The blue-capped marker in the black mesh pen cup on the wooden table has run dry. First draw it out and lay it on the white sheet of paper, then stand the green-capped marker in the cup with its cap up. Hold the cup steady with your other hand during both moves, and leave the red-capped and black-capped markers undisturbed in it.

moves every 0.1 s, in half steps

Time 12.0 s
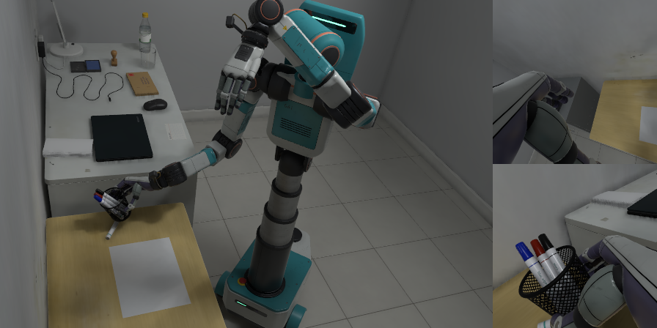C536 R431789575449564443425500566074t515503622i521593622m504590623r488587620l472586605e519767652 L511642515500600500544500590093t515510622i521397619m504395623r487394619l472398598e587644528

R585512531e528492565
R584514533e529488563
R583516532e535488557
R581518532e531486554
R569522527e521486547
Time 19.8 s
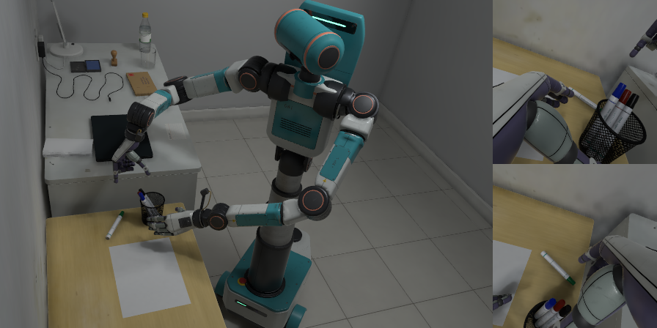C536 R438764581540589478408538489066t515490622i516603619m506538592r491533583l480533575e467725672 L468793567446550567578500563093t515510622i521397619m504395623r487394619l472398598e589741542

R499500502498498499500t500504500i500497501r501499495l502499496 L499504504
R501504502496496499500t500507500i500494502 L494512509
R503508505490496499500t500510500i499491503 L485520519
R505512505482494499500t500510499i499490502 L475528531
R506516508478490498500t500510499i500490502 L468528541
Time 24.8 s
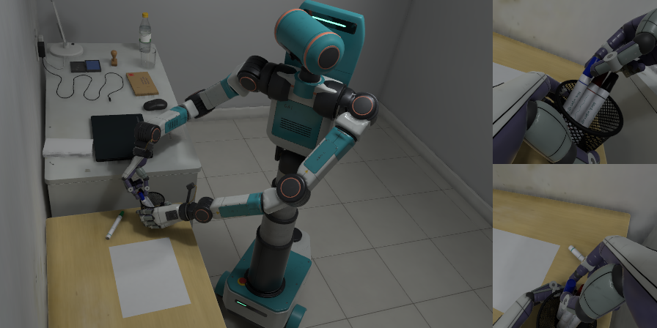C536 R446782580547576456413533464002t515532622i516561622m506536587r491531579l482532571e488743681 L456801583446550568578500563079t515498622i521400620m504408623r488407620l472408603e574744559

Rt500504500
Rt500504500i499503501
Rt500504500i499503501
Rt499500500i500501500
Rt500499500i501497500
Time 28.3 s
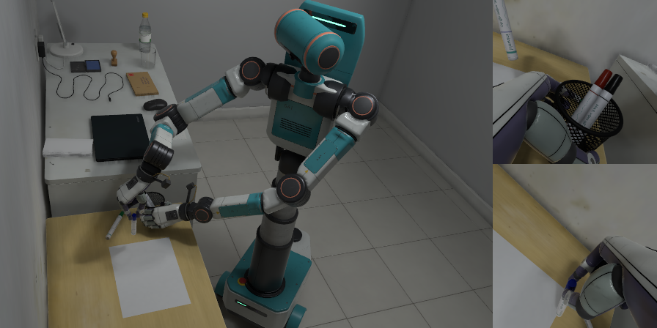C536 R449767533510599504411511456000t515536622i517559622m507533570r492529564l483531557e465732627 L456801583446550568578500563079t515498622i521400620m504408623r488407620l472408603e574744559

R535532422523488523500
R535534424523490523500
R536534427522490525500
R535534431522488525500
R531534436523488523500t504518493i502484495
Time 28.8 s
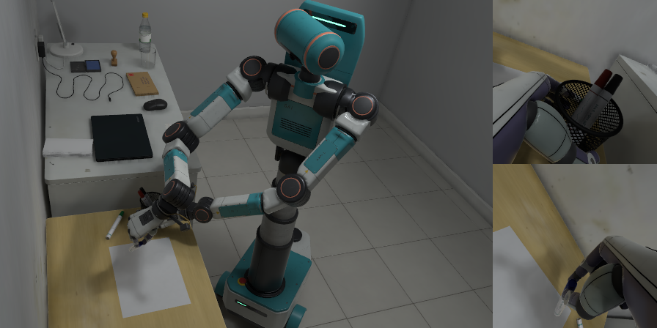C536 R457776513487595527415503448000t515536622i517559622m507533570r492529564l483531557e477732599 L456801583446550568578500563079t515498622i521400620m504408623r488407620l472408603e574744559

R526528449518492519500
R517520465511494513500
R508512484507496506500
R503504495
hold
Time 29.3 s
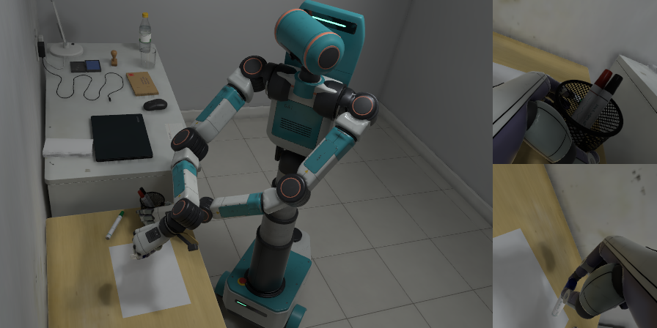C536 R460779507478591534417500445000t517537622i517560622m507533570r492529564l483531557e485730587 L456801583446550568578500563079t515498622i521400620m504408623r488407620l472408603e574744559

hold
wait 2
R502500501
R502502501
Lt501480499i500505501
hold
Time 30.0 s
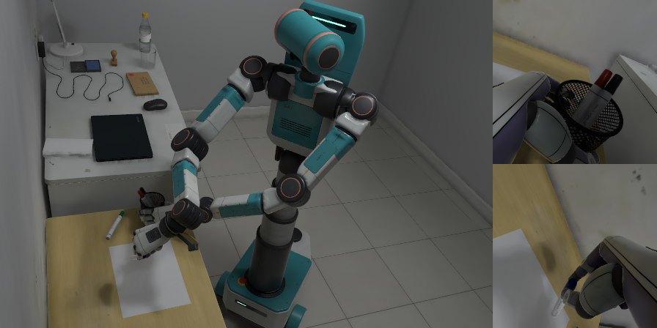C536 R460780507478591534417500445000t517537622i517560622m507533570r492529564l483531557e485731587 L456801583446550568578500563079t515498622i521400620m504408623r488407620l472408603e574743559

Rt501517493i502482494
hold
hold
hold
hold
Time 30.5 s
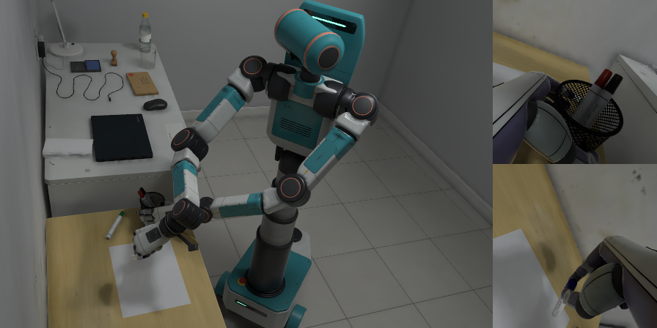C536 R460780507478591534417500445000t517537622i516560622m507533570r492529564l483531557e485731587 L456801583446550568578500563079t515498622i521399620m504408623r488407620l472408603e574744559

R496506507
R493516513
R489530518499500502500
R492540516
R498544506
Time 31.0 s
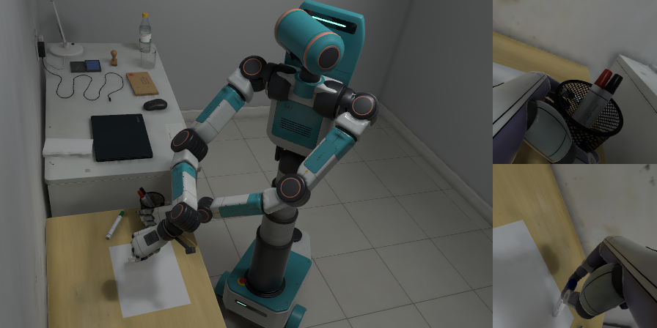C536 R458786510477591534417500445000t517537622i516560622m507533570r492529564l483531557e485733590 L456801583446550568578500562079t515498622i521399620m504408623r488407620l472408603e574744559

R506542493
R512542485
R513542481
R513544481
R512544485
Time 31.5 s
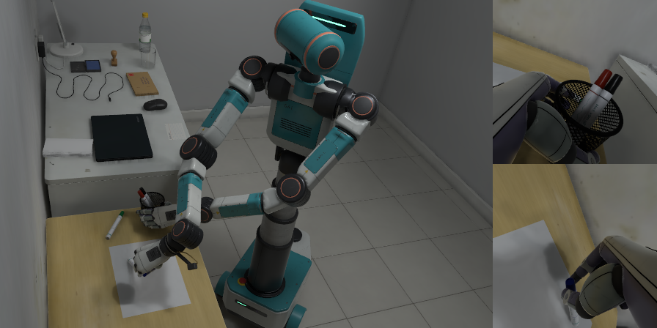C536 R461798506477591534417500445000t516537622i516560622m507533570r492529564l483531557e493735585 L456801583446550568578500563079t515498622i521399620m504408623r488407620l472408603e574744559

R509544488
R506542491
R503536495
R501530496
R501518498t500517493i503482494
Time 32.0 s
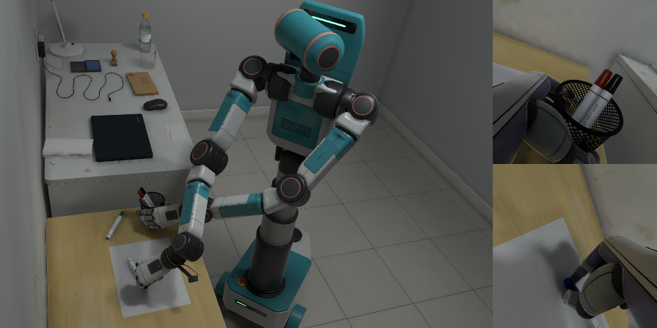C536 R463810504477591534417500445000t516537622i516560622m507533570r492529564l483531557e502734578 L456801583446550568578500563079t515498622i521399620m504408623r488407620l472408603e574744559

R502508499
hold
R500502500
R500500500498498499500
hold
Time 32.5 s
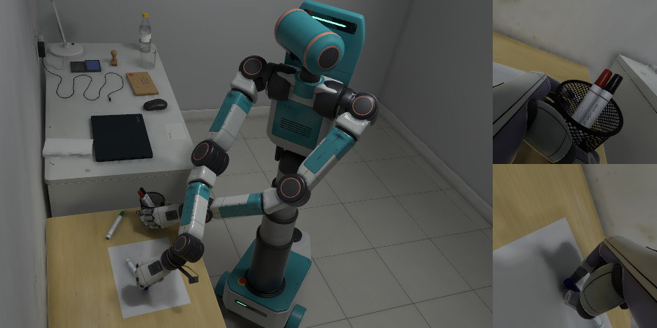C536 R463811504477591533417499444000t515537622i516560622m507533570r492529564l483531557e503734578 L456801583446550568578500562079t515498622i521399620m504408623r488407620l472408603e574744559

hold
hold
Rt502511496i502488497r500500499
R500498500t500503499i500497499r500500499l501500500
R500496500t500499500i500501500r499500500l499500500
Rr499500500l499500500
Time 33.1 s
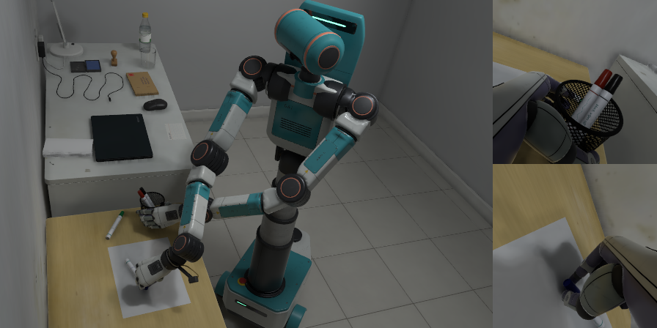C536 R463811504477591533417499444000t514535622i516560622m507533570r492529564l483531556e503734578 L456801583446550568578500562079t515498622i521399620m504408623r488407620l472408603e574744559

R502496501t500500499i500501500r500500499l500500501
R502496501t500500499i500501500r501500500l501500500
R501492498t500497500i499503501
R501486498t501491500i499508501m500500505r500500503l500500502
R502470499500502500500t501489500i499510500m500501505l500499506
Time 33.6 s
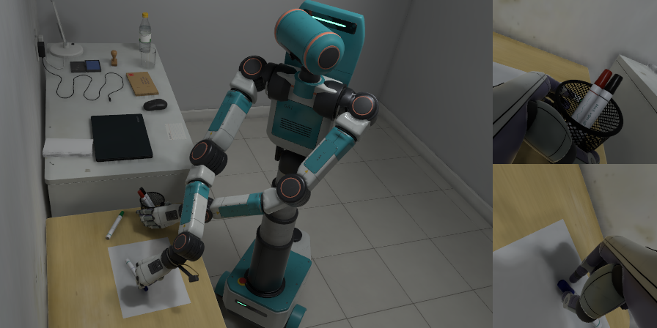C536 R463809503477591533417499444003t514531622i515565623m507533571r493529565l483531557e502734579 L456801583446550568578500562079t515498622i521399620m504408623r488407620l472408603e574744559

R499460502501504498500t501489500i500511500m500502511r499501509l500500510e472494511
R486464521497510497500t500493500i500507500m500501506
R472474544492516498500i500503500m500501504r499501504l500502507
R457488567488522497500m499501503r500501503l500502505
R447494581486528496500r500501503l500501502
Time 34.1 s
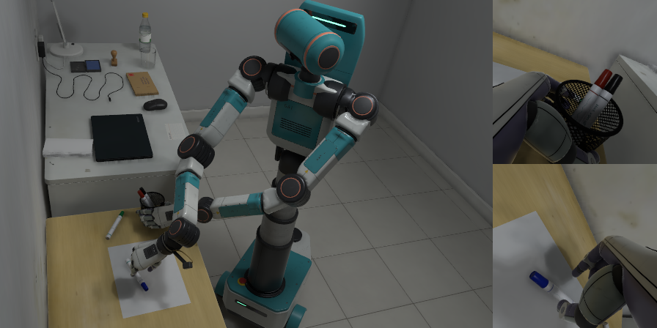C536 R459801510481593531412498452019t515521622i515575623m507534580r492530574l482531567e489737590 L456801583446550568578500562079t515498622i521399620m504408623r488407620l472408603e574744559

R445498589485528496500m500501503r500501503l500501502
R447498590485528496500m500501503l500501502
R447496590486528496500m500501503e455506583
R447494590486528498500m500501503e458500582
R449494592486528498500
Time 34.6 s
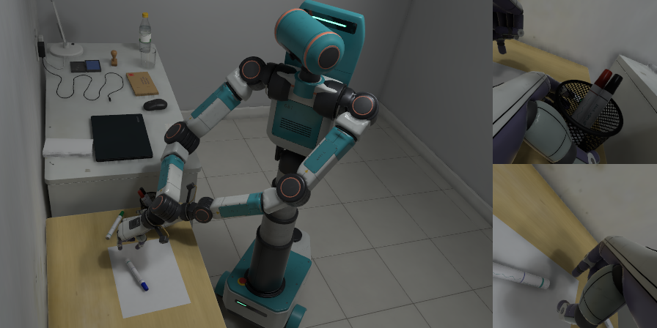C536 R443800536492598519402496480020t515520622i515575623m506536585r492531578l482533570e476741614 L456801583446550568578500562079t515498622i521399620m504408623r488407620l472408603e574743559

R451496592485528496500
R451494591485528496500
R453492591486528496500
R458490590486526496500
R461490585488524497500e478478575
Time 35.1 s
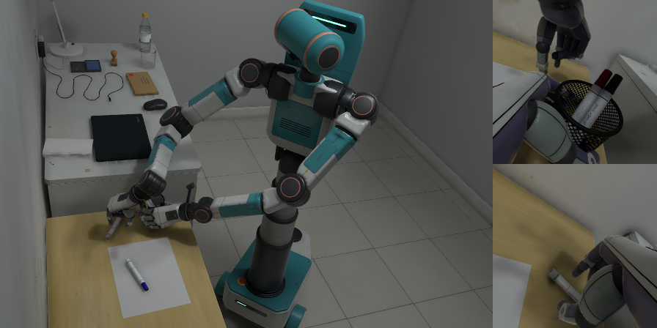C536 R431799558498600507400498505021t515520622i515575623m507536586r492531578l482533570e469739638 L456801583446550568578500562079t515498622i521399620m504408623r488407620l472408603e574743559

R470492565490520497500 Lt501480499i499504501
R481494540494512498500
R492498521498506499500
hold
hold
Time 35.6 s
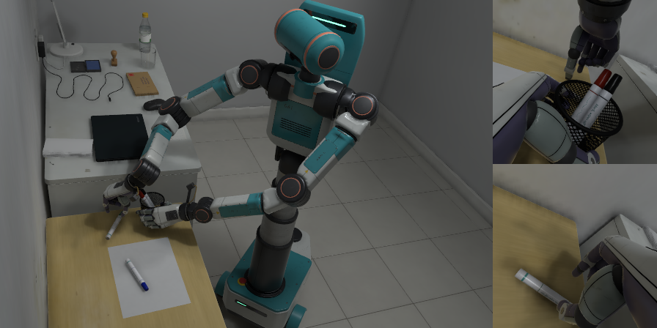C536 R426797571500600500402500518021t515520622i515575623m507536586r492531578l482533570e467736647 L456801583446550568578500562079t515498622i521399620m504408623r488407620l472408603e574744559

hold
R500510500t500503500i500498500
R500522500t500505500i500496500
R502536501500498500500
R502546501t500504500i500497500
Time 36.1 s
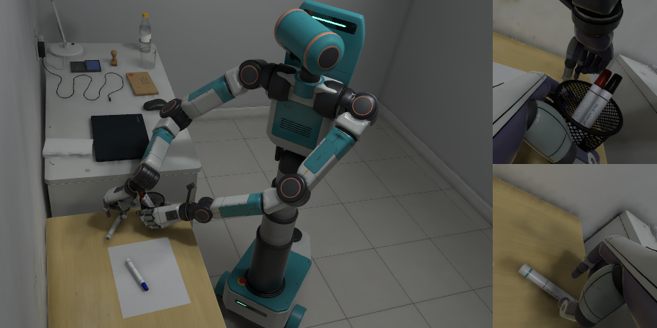C536 R426804571500600501401500517014t515525622i515571623m507536586r492531578l482533570e468738646 L456801583446550568578500562079t515498622i521399620m504408623r488407620l472408603e574744559

R500546500t501500500i499500500
R500538500t500505499i500495500m500500499r500500498l501499500
R500524500t499500500i500499500m500500501r499500500l500500501
R502514501t500501500i501498500m500500501
Ri500500499
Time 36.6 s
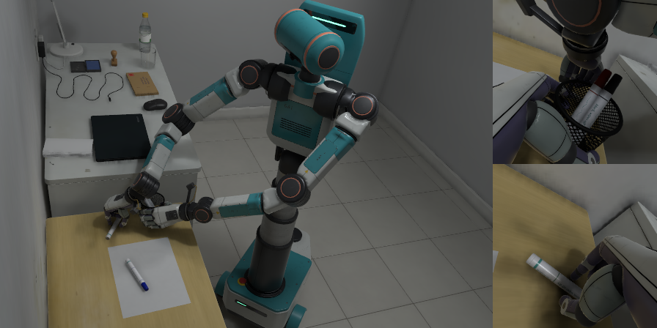C536 R426811571500600500401500517011t515527622i515569623m507536587r491531578l481532571e471741644 L456801583446550568578500562079t515498622i521399620m504408623r488407620l472408603e574744559

R499500502i500499500
Rr501500499l501500500
hold
Rt500501500
Rt500504500i500496499
Ri501494499
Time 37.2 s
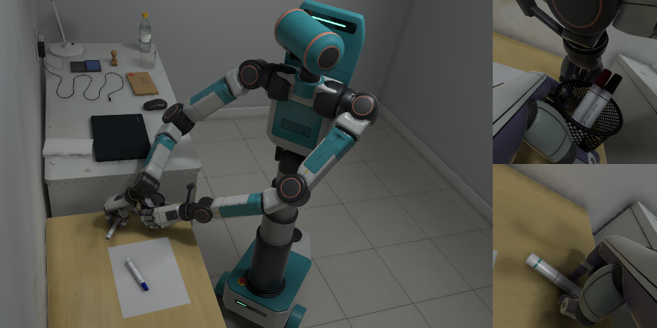C536 R426811571500600500401500517009t515528622i515567623m507536587r492532578l482532570e471741644 L456801583446550568578500562079t515498622i521399620m504408623r488407620l472408603e574744559

Rt499504500i500496499 Lt500481499i501505501
Rt500504500i500501500
hold
Rt500504501i500503501 Lm500509500
Rt500504500
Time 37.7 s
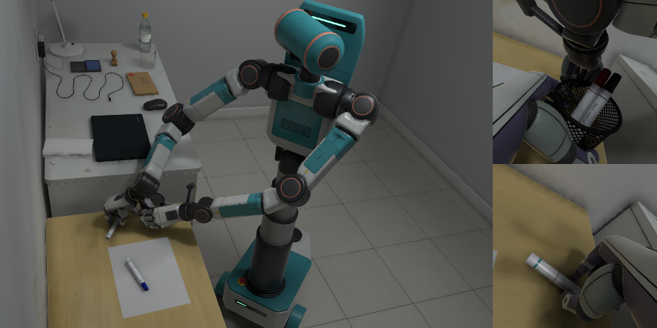C536 R425811571500600500401500517003t515533622i516565622m507536587r492532578l482532570e471741644 L456801583446550568578500562078t515496622i521400620m504407623r488407620l472408603e574744559

Rt500504500i500505500
Rt500505499
Rt500504500
Rt500504500
Rt500503500
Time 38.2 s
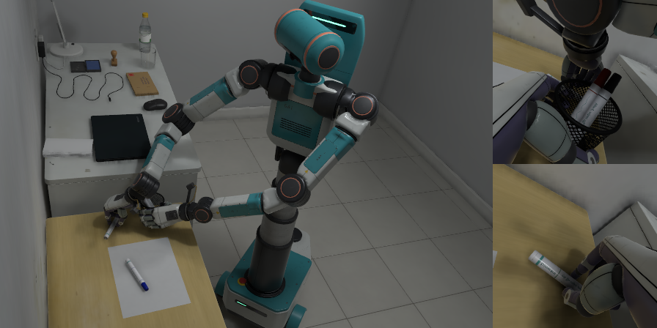C536 R425811571500600500401500517000t515538622i515570623m507536587r492532578l482532570e471741644 L456801583446550568578500562078t515496622i521400620m504407623r488407620l472408603e574744559

Rt500504500
Rt500504500
Rt500505500
Rt500504498i500493499m500499498
Rt500505497i500491499m500498496r500499496l501499497
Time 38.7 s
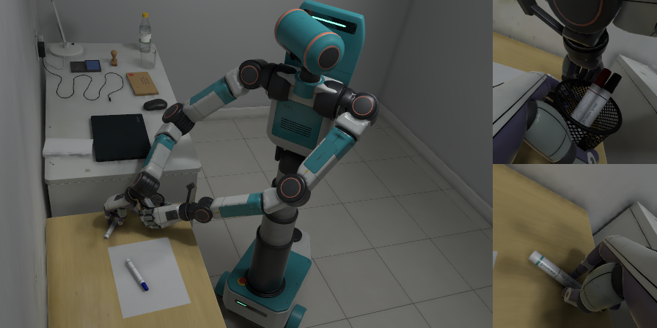C536 R426811571500600500401500517000t515540623i515569623m506537588r492532578l482532570e471741644 L456801583446550568578500563078t515496622i521400620m504407623r488407620l472408603e574744559

Rt501508496i501489498
Rt501516493i502485497m500498496r500499496l501499496
Rt502520491i503482496m500498496r500499496l501499496
R500492500m500498496r500499496l502500496
R501486498m500498496r500499496l502500496
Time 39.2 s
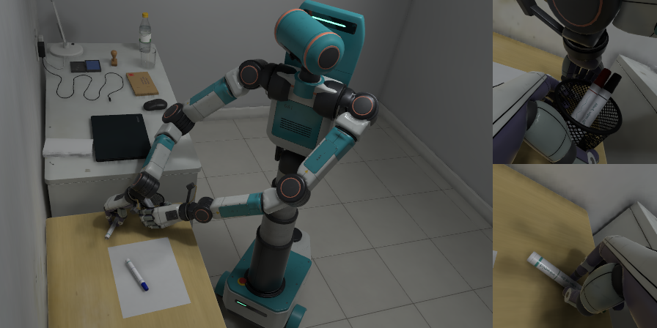C536 R426811571500600501401500517000t515540622i516564623m506535584r492530572l483531564e471741644 L456801583446550568578500562078t515496622i521400620m504407623r488407620l472408603e574744559

R495480488t502519492m500498496r500499496l501500496
R488478476m500498496r500499496l500499496
R482484460m501499496r500499496l500500497
R478496451498500501500m501499496r500499496l500500498
R482510460
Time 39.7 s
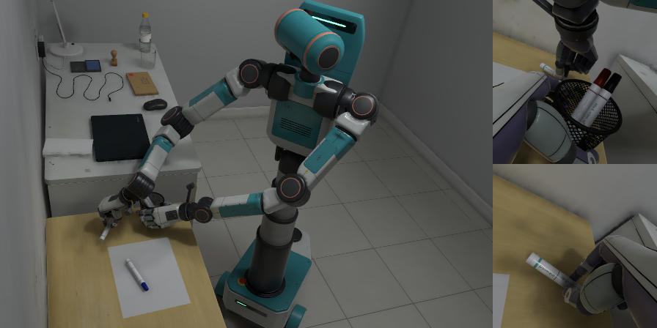C536 R422807563500600500401500517000t515539622i516564623m507534580r492528567l483531558e471741636 L456801583446550568578500563078t515496622i521400620m504407623r488407620l472408603e574744559

R488518476m500499496r500500497l500501499
R494516490e503500482
R501510498m500499496r500501497e500498494
R499504502m500499496l501500500
hold
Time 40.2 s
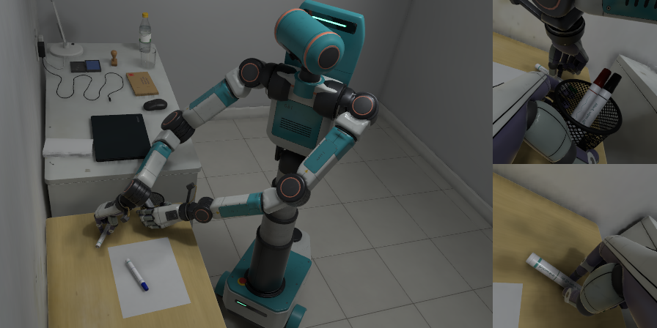C536 R420811560500600500401500517000t515539622i516564623m507533576r492529564l483531557e472741632 L456801583446550568578500563078t515496622i521400620m504407623r488407620l472408603e574743559

Rt503519492m500499496
Rm500499496r499500499
Rt502514494i501488497
Rt500505498i500496499m500500501r500500499
R500496500t500499500i501500500m500501503r501500500
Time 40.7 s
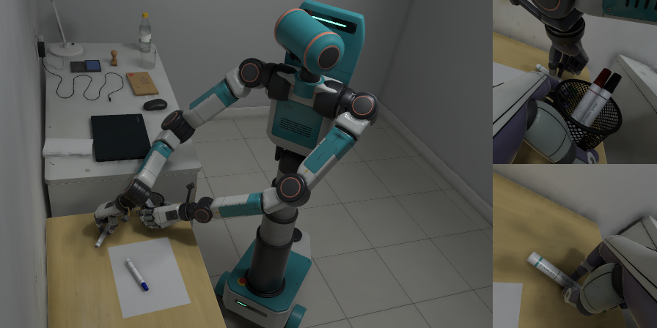C536 R420811560500600499401500517000t515540622i515565623m507532571r492529564l483531556e472741632 L456801583446550568578500562078t515496622i521400620m504407623r488407620l472408603e574743559

Ri501500500
R500496500t500499500
R502496501t500499500i499500500
R502496501t500497499i499502500r499500500
R500494500t500491499i499506500m500501503r499500503l500499503
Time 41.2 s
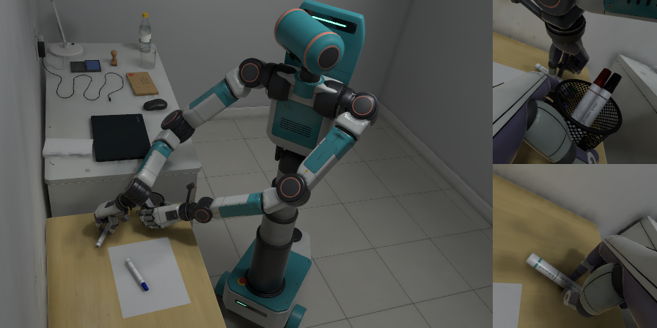C536 R420810560500600499401500517000t515537622i516567623m507533574r493529564l483531557e471741632 L456801583446550568578500562078t515496622i521400620m504407623r488407620l472408603e574743559

R500490500t500487500i500509500r499499505l499500505
R501478502t500486500i500510500m500500507r499501509l499501510
R503468505m500501506
R504462518502500499500i500502500m500502505
R506464533m500501503r500501503
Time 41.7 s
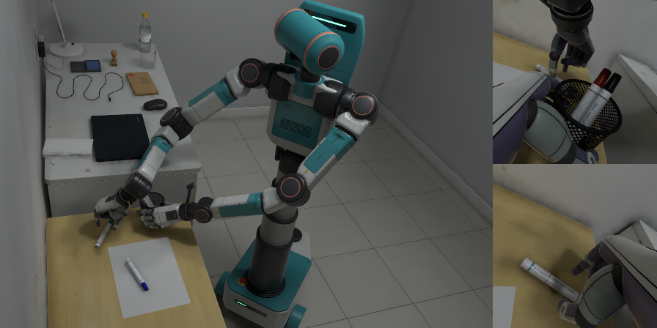C536 R420804561500600500401500517021t515521622i515578623m507535582r492530574l482532566e469739635 L456801583446550568578500562078t515496622i521400620m504407623r488407620l472408603e574743559

R509468546i500498500m499501503l500501502
R509474552i500497500r500501502l500501502
R507480543m500501503r499501502l500500503
R507488527500500500500l500500503
R503494513l500500502
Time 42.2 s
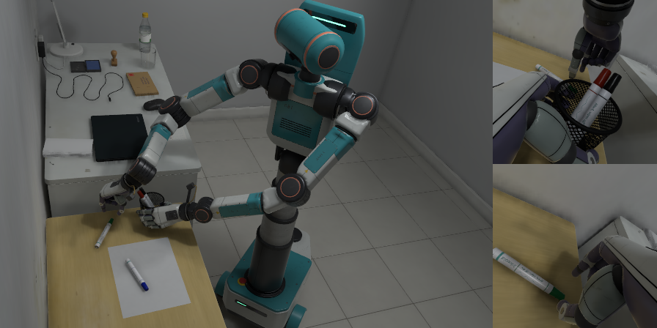C536 R422798572500600500401500517020t515520622i516575623m506536586r491531578l482532569e467735648 L456801583446550568578500562078t515496622i521400620m504407623r488407620l472408603e574743559

hold
hold
hold
R498508499t500503500i499498500
R496520501500498500500t500504500i499496500
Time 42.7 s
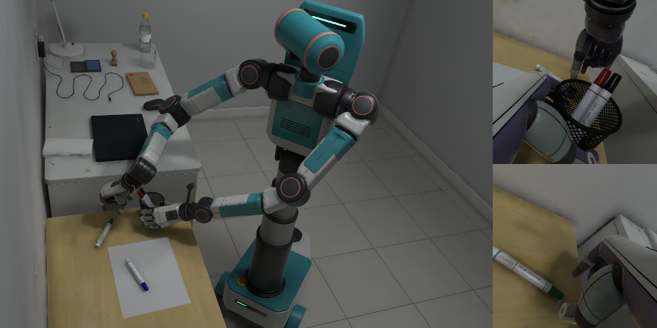C536 R422799573500600500401500517019t515521622i515574623m507536587r491531578l482532570e467735648 L456801583446550568578500562078t515496622i521400620m504407623r488407620l472408603e574743559

R494536500t500504500i500496500e503504495
R491546502500498500500t500504500i500496500
R494546500t500502500i500497500
R500540500t501508498i501491499m500499498r500499497l501500498
R502526501t500501500i500499500m499500500r500500499l501500501
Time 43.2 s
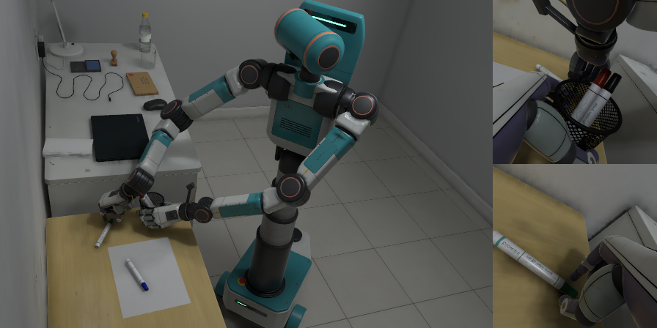C536 R421810573500600500401500515007t516528621i516565623m507536586r491531577l482532569e469738646 L456801583446550568578500563078t515496622i521400620m504407623r488407620l472408603e574743559

R500512500m500500501
R499504502
hold
hold
R500500500500498500500
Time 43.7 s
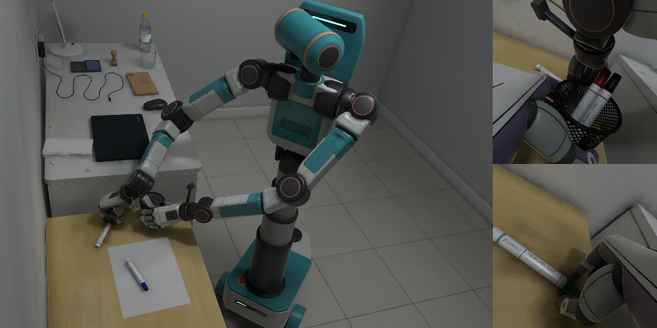C536 R421811573500600500401500515011t515527622i515568623m507536587r491531578l482532570e469739645 L456801583446550568578500563078t515496622i521400620m504407623r488407620l472408603e574743559

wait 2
Rt500501500i500497499
Rt500505500i501494499
Ri501496499
Ri500501500
Rt500504500
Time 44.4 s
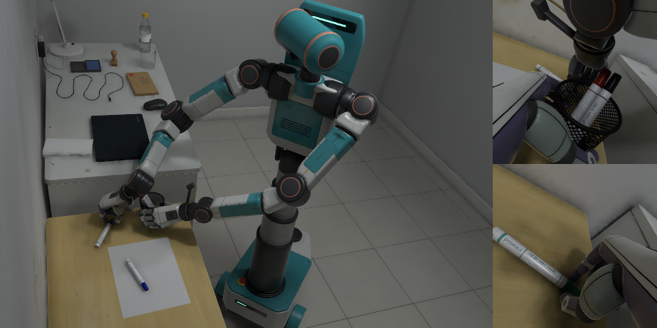C536 R421811573500600500401500514005t515530622i516564622m507536587r491531578l482532570e469739645 L456801583446550568578500562078t515496622i521400620m504407623r488407620l472408603e574743559

Rt499504500i499503501
Rt500504500i500506501
Rt500505500
Ri500504500
Rt500504500
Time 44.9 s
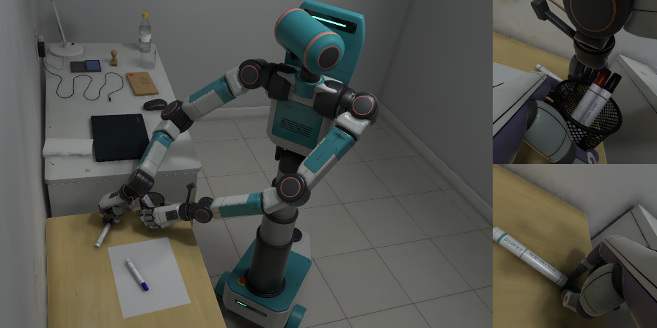C536 R421811573500600500401500514003t515535622i515571623m507536587r491531578l482532570e469739645 L456801583446550568578500562078t515496622i521400620m504407623r488407620l472408603e574743559

Rt500504500
Rt500504500
Rt500505500
Ri500501500
Rt500505499
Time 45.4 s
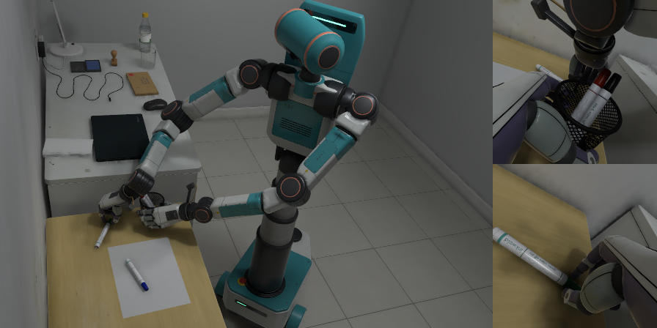C536 R421811573500600500401500514001t515538623i515572623m507536588r491531578l482532570e469739645 L456801583446550568578500563078t515496622i521400620m504407623r488407620l472408603e574743559

Rt500502499i500499500
Rt500505497i500496499m500499497r500499497l501500498
Ri500496500m500498496r501499496l501500497
Rm500498496l501499497
R502498501t500506498i500496499m500498496r500499496l501500497
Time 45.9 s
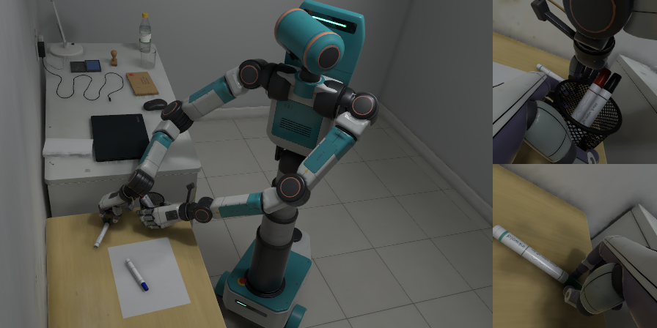C536 R420811573500600500401500515000t516541621i515569623m506536585r492530575l483531567e469739645 L456801583446550568578500562078t515496622i521400620m504407623r488407620l472408603e574743559

Rt501512496i501489498m500498496r500499496l501500497
Rt502516493i502485496m500498496r500499496l501499496
Ri502486497m500498496r500499496l501500496
R500492500i502487497m500498496r500499496l501500496
R500484500m500498496r500499496l501500496
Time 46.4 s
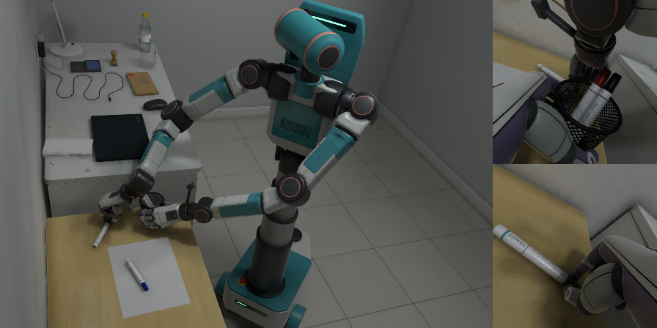C536 R421811573500600500401500514000t516543621i515566622m506536583r492529570l483531561e469739646 L456801583446550568578500563078t515496622i521400620m504407623r488407620l472408603e574743559

R500468500t501515493m500498496r500499496l501500497
R502450499m500499496r500499496l500500497
R506434493504498499500
R514424485511496499500m500499496r500500497
R527424476521492497500m501499496
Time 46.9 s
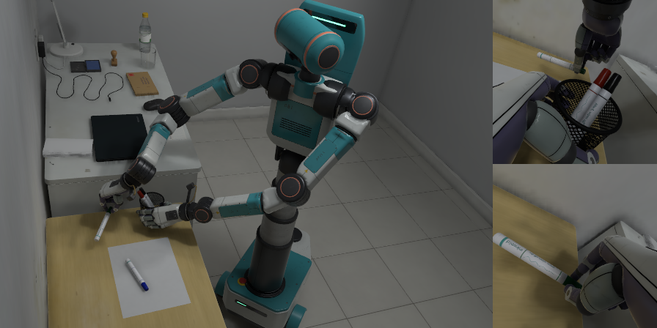C536 R423794571500600506401500512000t516543620i515566622m506535579r492528565l483531557e466735647 L456801583446550568578500562078t515496622i521400620m504407623r488407620l472408603e574743559

R535426470530490496500
R539428469535488495500m500499496r500501498e487484439
R540432473535488493500
R536436481535488495500m500499496
R536440483535486495500m500499496e490476446
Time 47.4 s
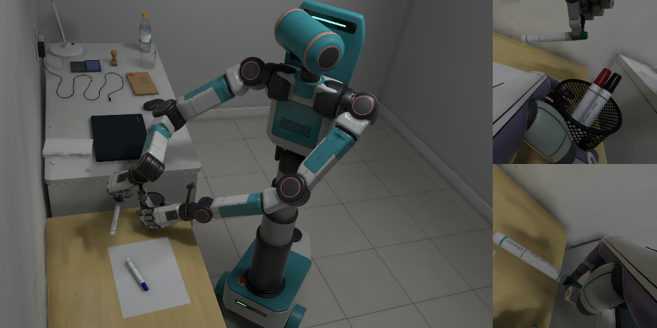C536 R433775565502593537400502501000t516543620i515567622m507534574r492529564l483531557e463731632 L456801583446550568578500562078t515496622i521400620m504407623r488407620l472408603e574743559

R530452487528488495500e470440457
R520466495522492495500m500499497e459414466
R514472504519494497500e464412472
R515470504519494497500e473418470
R522464504524492496500e479412461
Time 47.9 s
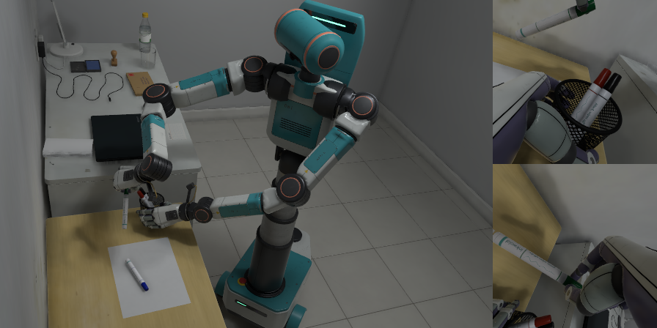C536 R439766565501582557400506493000t516543620i515567622m507533571r492529564l483531557e455711622 L456801583446550568578500562078t515496622i521400620m504407623r488407620l472408603e574743559

R525460509528490495500e485404455
R525458515533488494500e493406455
R525458521535488495500e501414457
R524460525536488495500e506422460
R525462531536488495500e509432467
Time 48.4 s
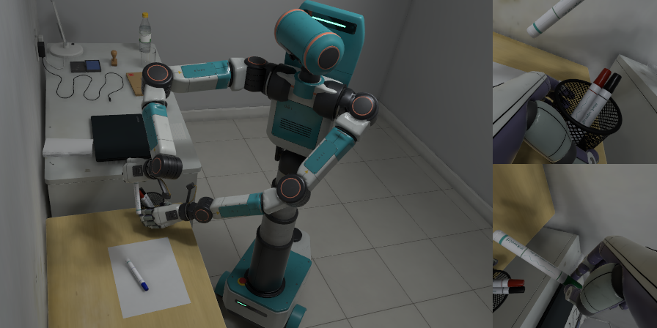C536 R445754572496560580402513485000t516543620i515567622m507533571r492529564l483531557e454686610 L456801583446550568578500562078t515496622i521400620m504407623r488407620l472408603e574744559

R523466537535488495500e512438472 Le498496501
R520472541533488494500e512444476
R514480535526490495500e510462484 Le498496501
R510490525519494497500e508480494 L500500500
R505496512511496499500e503490495
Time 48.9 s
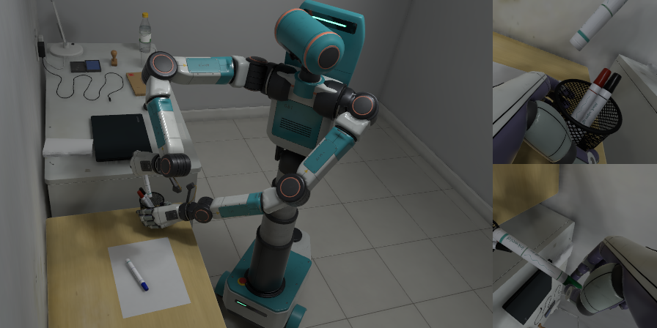C536 R449747581490540591404521481000t516543620i515567622m507533571r492529564l483531557e456674605 L456801583446550568578500563078t515496622i521400620m504407623r488407620l472408603e574743559

hold
R502498501
hold
hold
hold
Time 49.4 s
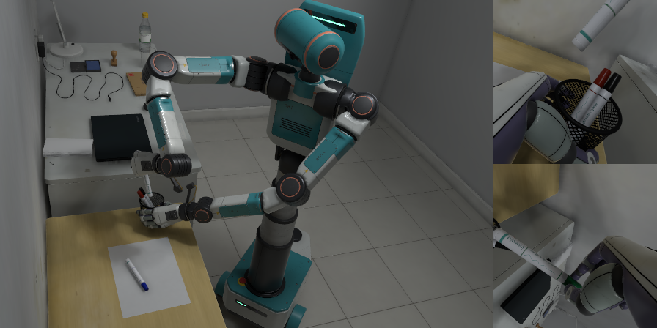C536 R449747581490539591404521480000t516543620i515567622m507533571r492529564l483531557e456674605 L456801583446550568578500563078t515496622i521400620m504407623r488407620l472408603e574743559

hold
hold
R493502502500496500500
R483502502499488502500 L500498500
R470504503499478504500
R462506502497470505500
